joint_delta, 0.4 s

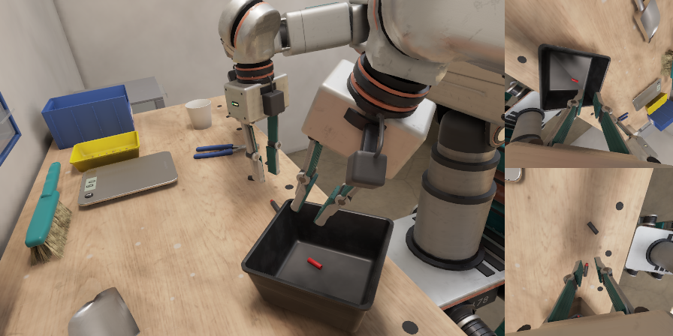R joints 94 11 -76 91 -139 131 101, 528 -14 69, -1 0 -100, -93 -36 1, 28. L joints 99 57 -74 112 -105 95 -111, 545 215 140, 17 -42 -89, 62 -66 43, 22. Torso joints 228. Camera 708 533 404, -23 -84 -50, -94 33 -11

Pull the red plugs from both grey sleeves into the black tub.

R491426495434482487721500 L499501500500500499500500
